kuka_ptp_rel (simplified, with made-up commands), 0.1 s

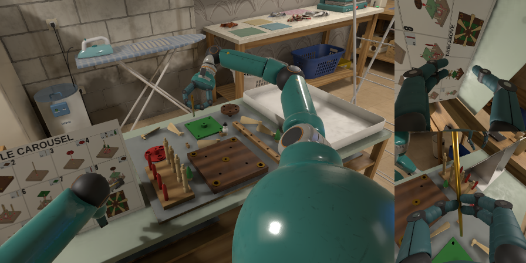R joints 79 99 -38 78 -29 92 170, 499 -356 211, 2 81 -59, 93 20 30, 2, tips 0 -11 130, 12 8 131, -12 8 131. L joints 126 73 -84 124 -113 62 -112, 565 94 122, 59 -26 -77, -72 27 -64, 45, tips 0 32 145, 12 -30 147, -12 -30 147. Torso joints 346. Base. Camera 37 359 671, 45 -71 -55, -87 -49 -8

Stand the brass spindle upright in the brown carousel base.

R: PTP_REL {A1 -6.46, A2 5.96, A3 -3.47, A4 3.69, A5 11.24, A6 -0.90, A7 -6.31}
R: GRIP(0.0)
L: PTP_REL {A1 -0.03, A2 -0.05, A3 -0.02, A4 -0.13, A5 0.02, A6 -0.05, A7 -0.08}
L: GRIP(45.0)
